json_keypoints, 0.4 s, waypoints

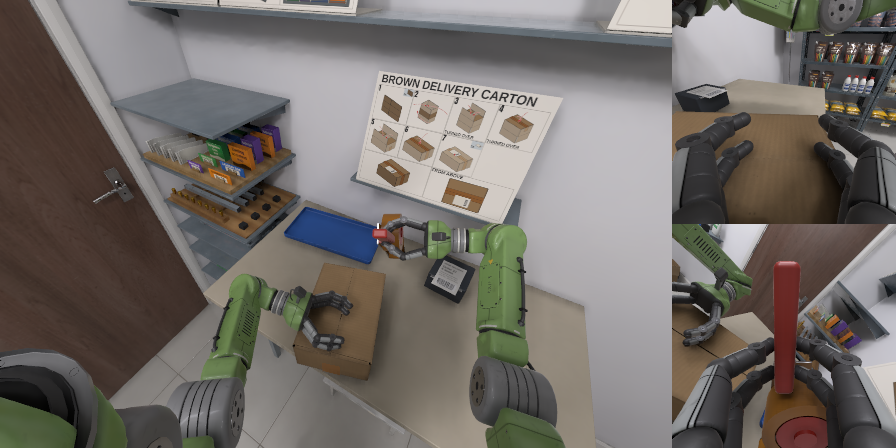R 614 -26 291, 9 97 -23, 75 9 66, 15, tips 19 -14 146, 18 17 147, -18 16 146, -18 -16 146. L 439 62 140, -7 -97 -21, -100 7 0, 75, tips 19 46 147, 18 -45 146, -18 -45 147, -18 45 147. Base. Camera 113 15 789, 72 14 -68, 19 -98 0
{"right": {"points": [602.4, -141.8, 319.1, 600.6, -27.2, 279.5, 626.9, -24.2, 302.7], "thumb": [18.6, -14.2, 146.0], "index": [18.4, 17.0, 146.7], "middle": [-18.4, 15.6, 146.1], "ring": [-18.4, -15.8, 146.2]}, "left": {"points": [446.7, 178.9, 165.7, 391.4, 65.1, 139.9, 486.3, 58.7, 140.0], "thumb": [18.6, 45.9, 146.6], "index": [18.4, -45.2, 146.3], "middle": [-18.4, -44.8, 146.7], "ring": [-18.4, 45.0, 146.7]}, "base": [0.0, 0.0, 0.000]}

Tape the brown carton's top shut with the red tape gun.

{"right": {"points": [614.3, -70.1, 335.6, 613.2, 50.1, 329.5, 631.7, 49.0, 338.0], "thumb": [18.3, 11.0, 132.7], "index": [18.4, -20.8, 125.0], "middle": [-18.4, -17.9, 126.8], "ring": [-18.4, 18.6, 126.9]}, "left": {"points": [446.3, 178.6, 159.9, 390.7, 65.2, 133.3, 485.5, 58.4, 133.6], "thumb": [18.6, 45.8, 146.6], "index": [18.4, -45.3, 146.3], "middle": [-18.4, -52.0, 145.7], "ring": [-18.4, 41.8, 146.6]}, "base": [0.1, 0.0, 0.000]}
